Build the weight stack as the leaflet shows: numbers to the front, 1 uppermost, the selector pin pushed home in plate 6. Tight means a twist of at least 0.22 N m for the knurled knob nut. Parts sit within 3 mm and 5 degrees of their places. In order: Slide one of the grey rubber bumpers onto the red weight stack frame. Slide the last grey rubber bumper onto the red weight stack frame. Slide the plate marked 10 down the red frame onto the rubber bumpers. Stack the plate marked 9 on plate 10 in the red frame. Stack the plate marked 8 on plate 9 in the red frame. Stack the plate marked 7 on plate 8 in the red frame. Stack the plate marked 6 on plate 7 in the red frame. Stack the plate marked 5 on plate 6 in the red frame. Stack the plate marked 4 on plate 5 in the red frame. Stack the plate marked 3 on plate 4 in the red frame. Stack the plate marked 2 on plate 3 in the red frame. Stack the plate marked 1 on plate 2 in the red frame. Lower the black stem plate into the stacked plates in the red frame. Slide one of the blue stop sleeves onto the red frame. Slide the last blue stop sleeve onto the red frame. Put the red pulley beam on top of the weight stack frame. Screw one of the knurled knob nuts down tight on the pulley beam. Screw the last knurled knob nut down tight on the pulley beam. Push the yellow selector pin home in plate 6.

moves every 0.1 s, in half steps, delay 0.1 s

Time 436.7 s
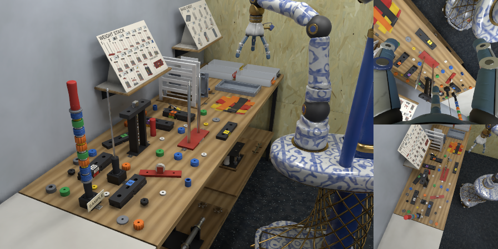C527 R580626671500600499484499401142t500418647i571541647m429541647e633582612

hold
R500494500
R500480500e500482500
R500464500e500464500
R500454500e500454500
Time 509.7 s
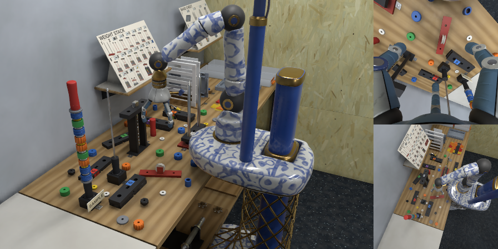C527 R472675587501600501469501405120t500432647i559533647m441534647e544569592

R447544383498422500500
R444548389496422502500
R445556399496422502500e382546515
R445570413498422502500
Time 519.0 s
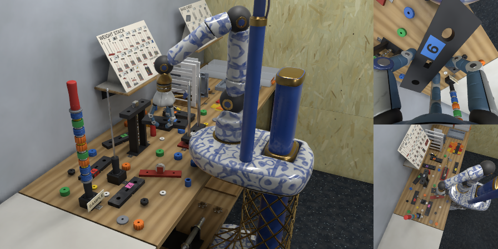C527 R480672583499600501470500405052t500452647i517517645m475516645e552569586

R558412577500574500500
R553414582502576498500
R547414588502576498500
R540418595502574498500
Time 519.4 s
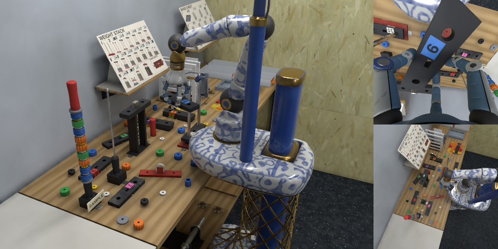C527 R492655598498600500425499434052t500452647i517517645m475516645e569573573

R537426603500572498500
R532442610500570498500e460490500
R527454616502566498500e450486515
R523470619502562498500
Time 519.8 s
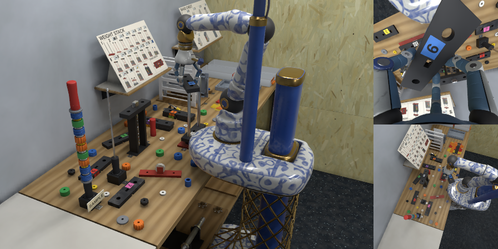C527 R500641619498600500402498481052t500452647i517517645m475516645e566574569

R523484619502556500500
R522500613502548500500
R518512605502540498500
R514518588502530498500
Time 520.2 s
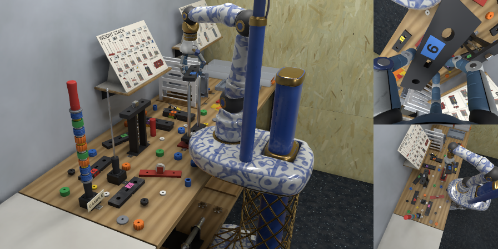C527 R504639643498600501402498521052t500452647i517517645m475516645e556570578

R510520574502524498500
R508518555502518498500
R506514539502512500500
R504508523502506500500
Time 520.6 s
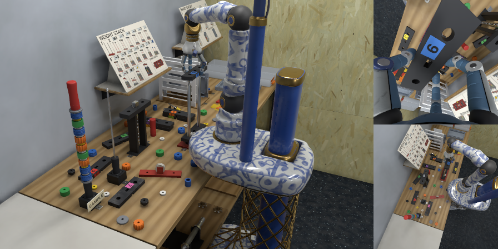C527 R507644657499600501407498538052t500452647i517517645m475516645e551569589

R503502510t500534489i498477493
R502498502500502498500
hold
hold
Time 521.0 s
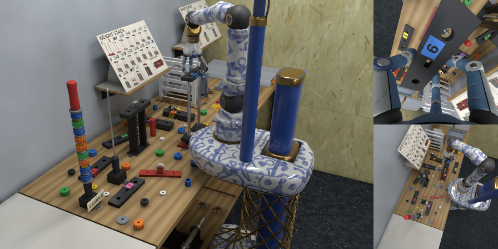C527 R507647662498600502409498542052t500452647i517517645m475516645e550569591

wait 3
R502490498
R502490498498500496500
hold
hold
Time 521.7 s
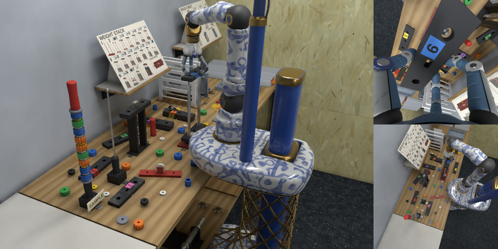C527 R507647662499600502409499542052t500452647i517517645m475516645e550569591

R500496500502500500500
R498498502504500502500
R496506504504500502500
R496514504504500502500
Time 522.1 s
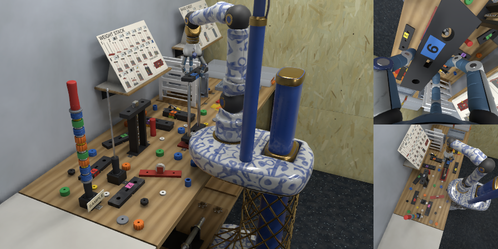C527 R507648662499600503409498542052t500452647i517517645m475516645e550569591

R498520502504500500500
R500520500
R500518498
R500514500
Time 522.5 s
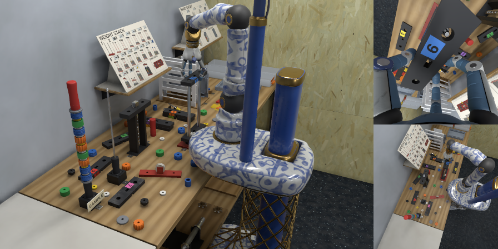C527 R506653663497600506409495542052t500452647i517517645m475516645e549569592

R502508500
R502502498
R500496498
hold
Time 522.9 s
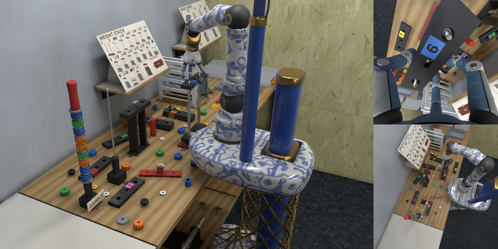C527 R506657663497600506409495542052t500452647i517517645m475516645e549569593

hold
hold
R502502500498500500500
R502514500
R500530500496498500500
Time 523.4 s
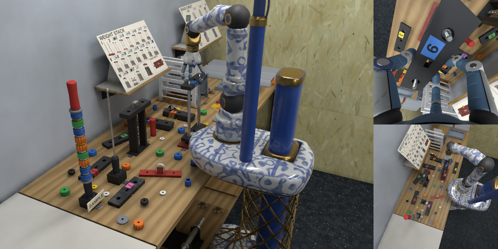C527 R506658663497600505409495542052t500452647i517517645m475516645e549569593

R500542498
R500556500496500500500
R500568500
R502572500498500500500
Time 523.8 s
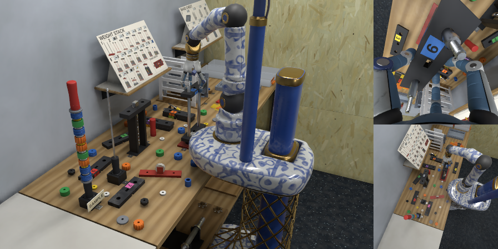C527 R506670663497600502409496542052t500452647i517516644m475515645e547569598

R500574500
R500574500
R500574500
R500574500
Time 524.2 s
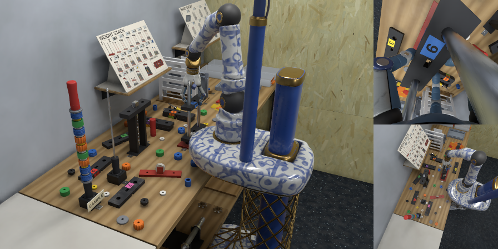C527 R507685663496600502409496542052t500451646i518516644m475515645e542570608

R500574500
R500574500
R500574500
R500570500
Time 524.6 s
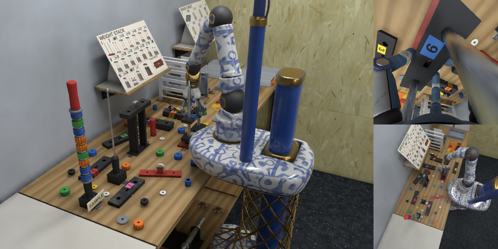C527 R507705663496600502409496542052t500451646i517516644m475515645e536574620

R500562500
R500552500
R500544500
R500530500
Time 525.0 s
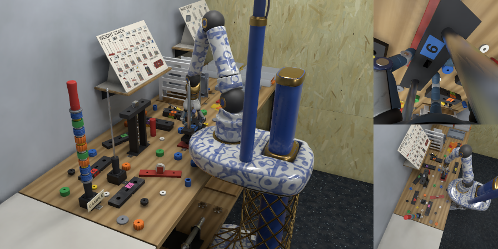C527 R507719662496600502409496542052t500451646i518516644m475515645e529581632

R500518500
R500508500
R500502500
R500500500
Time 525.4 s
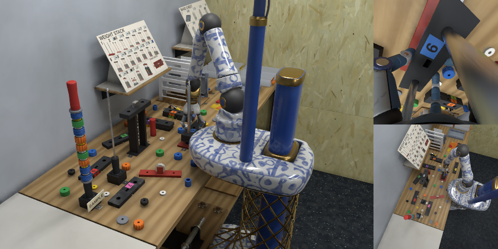C527 R507724663496600503409495542052t500451646i518515644m475514645e526584637

hold
hold
R500504500498500500500t500527494i496486496m504490497
Rt500509499i499496499m501496499
Rt500499500i501500500m499500500
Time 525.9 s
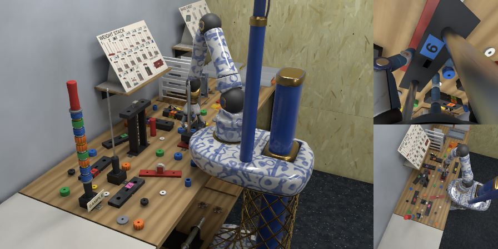C527 R507724663496600503409495542052t500451646i517516644m475515644e526585637

Rt500499500i502500500
Rt500499500m498500500
Rt500499500i503500501m497501501
Rt500495500i509503501m492503501
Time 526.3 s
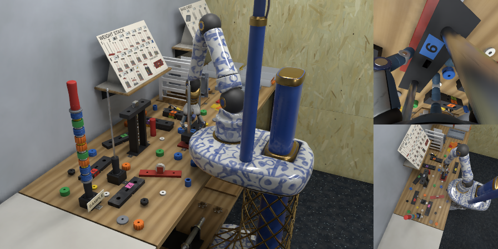C527 R506724663496600502409495542055t500448646i518517644m475516644e526585638

Rt500491500i521508502m482509502
Rt500494500i524509502m485508501
Rt500499500i516506501
Rt500503500m497502500
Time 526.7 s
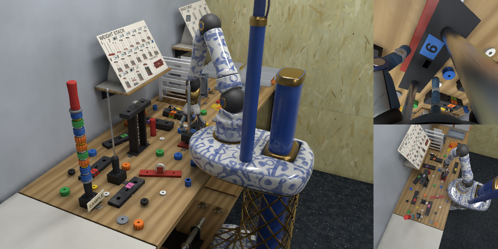C527 R507724663496600502409496542086t500440647i539524646m459524646e526585638

Rt500505500i502500500
Rt500505500
Rt500505500
Rt500505500m499500500
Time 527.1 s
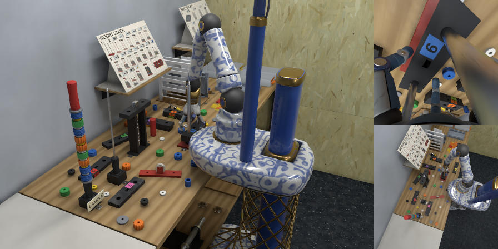C527 R507724663496600502409496542087t500446647i543525646m457525646e526585638

Rt500499500i504502500m496503500
R500494500t500492500i509505500m491505500
R500488500t500484499i513507500m487508500
R502472498t500486500i512507500m488507500
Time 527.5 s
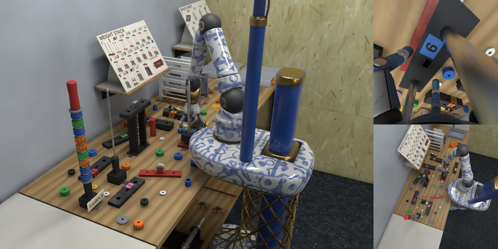C527 R507724663496600502409496542098t500442647i549528646m451528646e526585637

R502454498t500492500
R502428498t500498500
R502406498
R504388498
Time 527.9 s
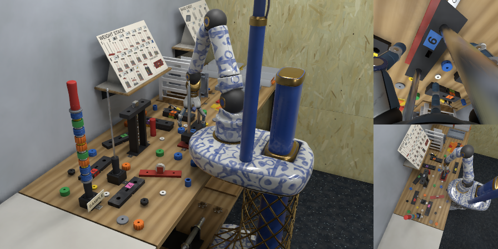C527 R507712662496600502409496542119t500432646i558534647m442534646e531579630

R502374500500500500500
R502368500
R502368498
R502370498
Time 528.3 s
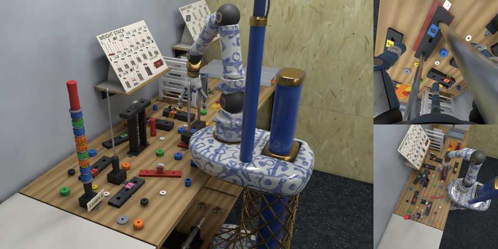C527 R507686662496600503409495542120t500432646i559534646m442534646e542570609

R500376502498504500500
R490404513498514498500
R481440530500526498500
R464488550500542498500
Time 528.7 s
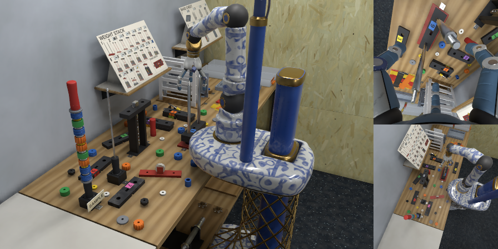C527 R506663664497600503412496548120t500432646i559534646m442534646e547569597

R454528565500558500500
R447562575502570500500
R445582576504574500500
R447592575506576501500
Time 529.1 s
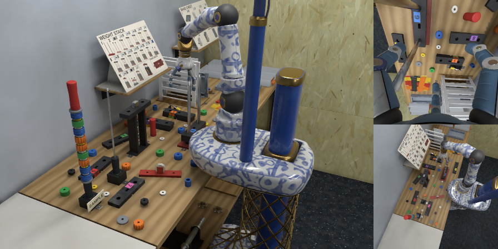C527 R498668676499600504435496576120t500432646i559534646m442534646e540571611

R452598573508576503500
R454602573508574503500e436554583
R456602574508574505500
R460600572508570505500
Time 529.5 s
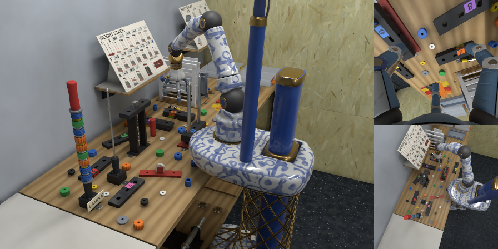C527 R487691693503600507491493599120t500432646i559534646m442534646e526581631

R462598566509564505500
R470592553508550503500
R480582538506536503500
R488562521506520503500
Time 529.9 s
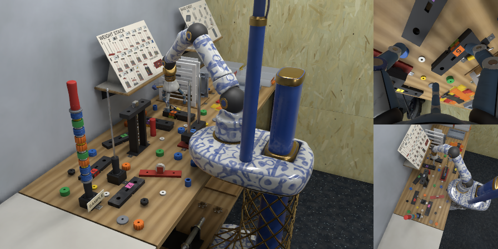C527 R480711706505599509533489594120t500432646i559534646m442534646e513596644

R495542508504508502500
R500522502
hold
R500500500
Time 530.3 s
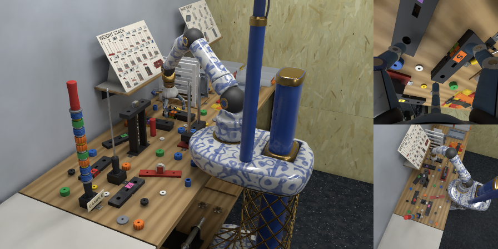C527 R479719707505599511539488591120t500432646i559534646m442534646e508603647

hold
hold
hold
R500508500
R500518498
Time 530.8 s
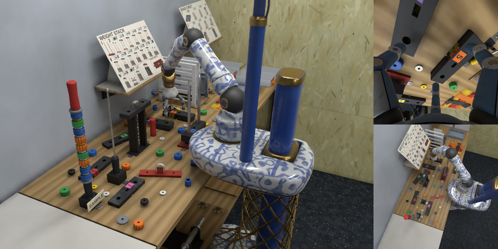C527 R479719707505599511539488591120t500432646i559534646m442534646e508602647

R500528498
R502532498
R502532498
R502530498
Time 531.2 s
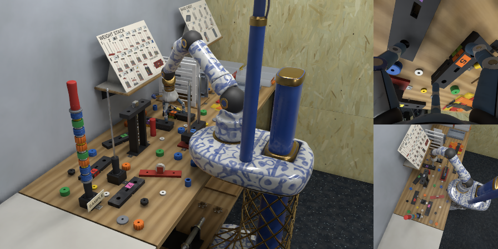C527 R479725707505599511539488591120t500432646i559534646m442534646e507605649

R502522498
R504514496
R513506493
R521502490
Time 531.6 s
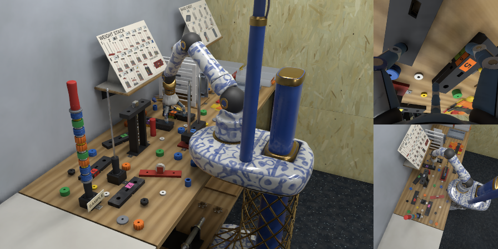C527 R480729707505599511539488591119t500433646i559534646m442534646e506608650

R530502487
R532500485
R528500487
R519502490
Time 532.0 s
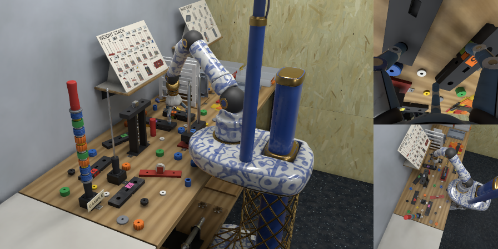C527 R485729704504599511540488591120t500432646i559534646m442534646e508605650

hold
R506500499t500499501
hold
hold
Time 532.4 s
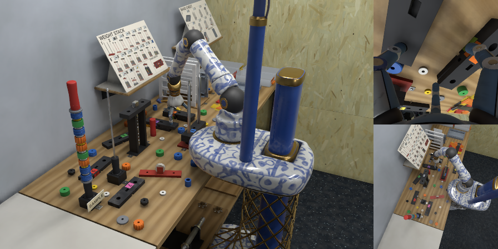C527 R487729704504599511540488591120t500431647i559534646m442534646e509604650

hold
hold
R500490498t500501499
R496480498
R483464492498500502500
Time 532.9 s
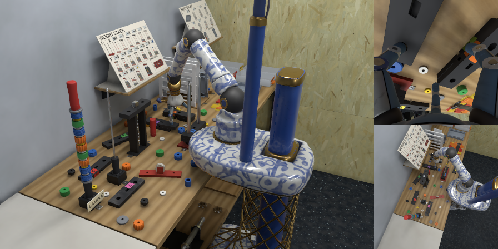C527 R487728703505599511539488591120t500432647i559534646m442534646e509604649

R465452486494500503500
R442448479490500503500
R428458474487502505500
R430484476487502505500
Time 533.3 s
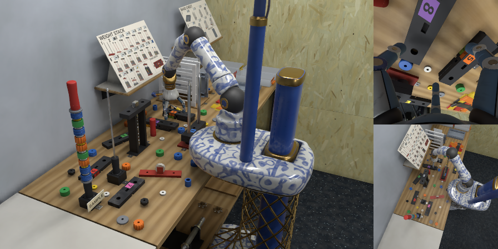C527 R477718700503600506539494592120t500432646i559534646m442534646e509600646

R446508482489500505500
R469524488
R487528494e496518514
R498518500
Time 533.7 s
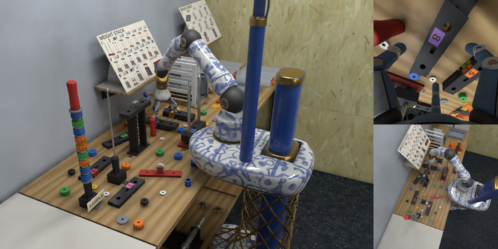C527 R468720696500600500540500592120t500432646i559534646m442534646e506604647

R500506502
hold
hold
R500506500t500503500i497498500m503498500
R498516500t500509500i492496500m508495500
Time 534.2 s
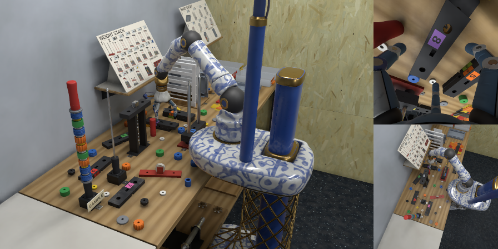C527 R468722696500600500540500592120t500432646i559534646m442534646e506605648

R498526500t500512500i489494500m511494500
R498532502i489494500m511494500
R498534502t500506500i489494500m511494500
R498536500t500504500i489494500m511494500
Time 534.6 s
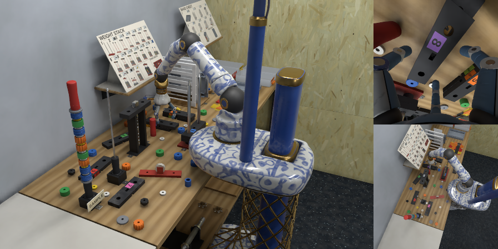C527 R467727696500600500540500592096t500443646i548528646m452528646e505608649

R500528500t500505500i490494500m510494500
R500518500t500507500i490493500m502498500
R498508498t500509500i490493500m497501500
R498504496t500512500i490493500m496501500
